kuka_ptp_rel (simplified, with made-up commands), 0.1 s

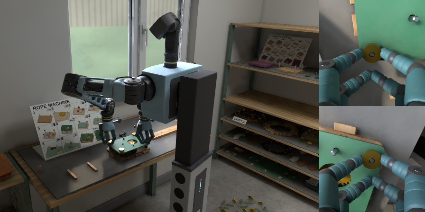R joints 45 31 -91 128 -135 94 93, 238 -45 75, -1 0 -100, -100 -5 1, 21, tips 18 -18 130, 19 19 131, -19 5 126, -19 -4 126. L joints 93 28 -126 108 -99 57 -111, 386 100 75, 0 1 -100, -97 24 0, 21, tips 20 19 130, 19 -19 130, -19 -5 126, -19 5 126. Torso joints 763. Base. Camera -687 1075 820, 56 -76 -34, -79 -61 4

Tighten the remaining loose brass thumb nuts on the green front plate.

R: PTP_REL {A1 -0.37, A2 0.02, A3 0.54, A4 -0.19, A5 0.00, A6 0.16, A7 1.51}
R: GRIP(6.3)
L: PTP_REL {A1 0.08, A2 -0.15, A3 -0.05, A4 -0.33, A5 0.26, A6 -0.07, A7 -4.08}
L: GRIP(6.4)
